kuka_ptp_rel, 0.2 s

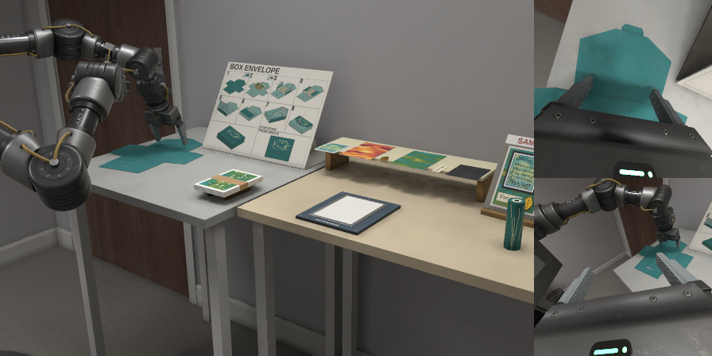R joints 50 44 -27 124 -57 18 -97, 452 -97 293, 4 98 -21, 100 -5 -6, 110. L joints 93 14 -123 52 -62 1 -10, 729 297 30, 29 22 -93, 60 -80 0, 100. Torso joints 683. Base. Camera 222 -1683 576, 37 87 -33, 91 -40 -3

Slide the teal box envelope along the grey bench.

R: PTP_REL {A1 -0.07, A2 0.06, A3 0.02, A4 -0.13, A5 0.02, A6 0.13, A7 -0.13}
L: PTP_REL {A1 -1.17, A2 -0.54, A3 -0.25, A4 -1.53, A5 0.78, A6 0.06, A7 -0.51}
